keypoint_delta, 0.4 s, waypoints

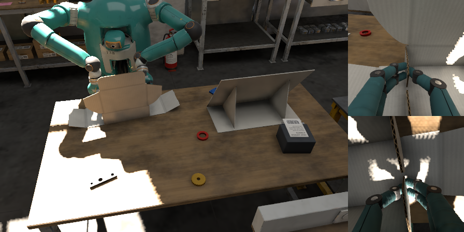R -364 873 1066, 2 100 -7, -98 0 -19, 0, tips 0 -8 144, 12 5 146, -12 7 146. L -137 842 1078, 17 55 -82, -98 -1 -20, 0, tips 0 10 145, 12 -4 145, -12 -4 146. Base. Camera 902, 0 66 75, 100 0 0

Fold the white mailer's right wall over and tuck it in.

R501512500498500499498500499t500519490i500484492m500480491 L501506496502505502502504502t500479488i500518491m500515492 B501500500
